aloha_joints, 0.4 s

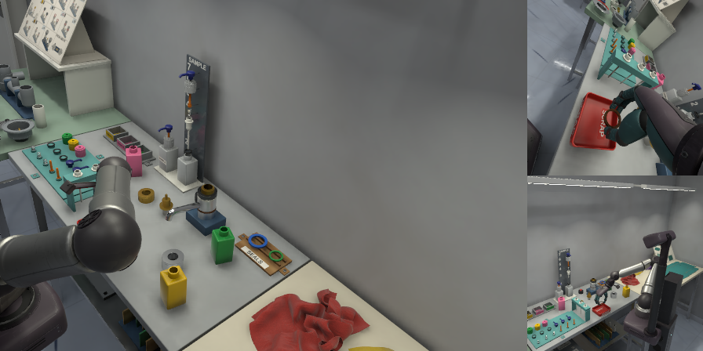R joints 75 55 96 128 -46 38 -20, 388 90 75, 1 0 -100, 45 89 0, 34, tips 16 22 124, 24 71 125, 6 71 125, -10 43 56, -22 41 51. Torso joints 564. Base. Camera -160 -702 857, 72 41 -55, 56 -82 13
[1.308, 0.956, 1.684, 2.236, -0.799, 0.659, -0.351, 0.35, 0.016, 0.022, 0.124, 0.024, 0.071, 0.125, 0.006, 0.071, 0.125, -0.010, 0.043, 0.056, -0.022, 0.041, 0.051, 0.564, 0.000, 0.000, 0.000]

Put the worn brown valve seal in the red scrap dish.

[1.266, 0.991, 1.621, 2.253, -0.833, 0.633, -0.394, 0.20, 0.017, 0.041, 0.119, 0.023, 0.062, 0.123, 0.006, 0.062, 0.122, -0.010, 0.043, 0.056, -0.021, 0.041, 0.051, 0.563, 0.000, 0.000, 0.000]
